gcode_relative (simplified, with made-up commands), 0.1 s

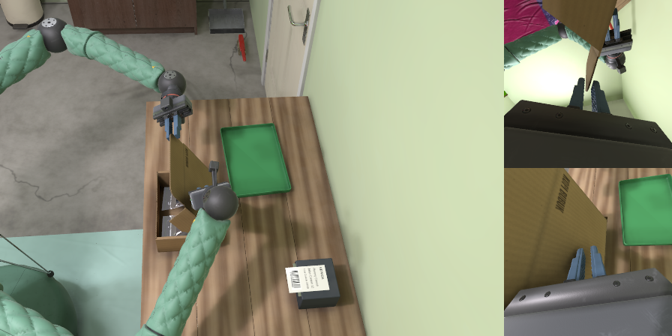R 782 -280 177, 7 71 -70, 100 -10 0, 12. L 754 -129 275, -35 -94 0, 83 -32 46, 14. Base. Camera 469 -1050 1382, 32 52 -80, 89 -45 6

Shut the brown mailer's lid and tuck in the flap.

T1 G91 G1 X0.0 Y0.0 Z0.0 A0.0 B0.0 C0.0 S12.4
T2 G91 G1 X-0.8 Y0.1 Z0.1 A0.0 B0.0 C0.0 S9.2
